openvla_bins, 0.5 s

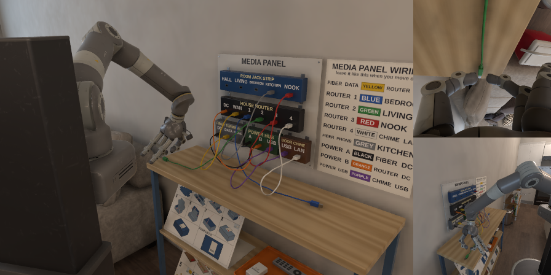R -172 68 1451, -26 83 49, -67 21 -71, 16, tips 0 -21 158, 30 123 159, 0 18 160, -30 122 159. Base. Camera 582, -3 -95 -33

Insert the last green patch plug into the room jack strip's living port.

122 130 138 130 133 127 40 128 125 128 128 128 128 128 131 128 128 130 126 128 128 128
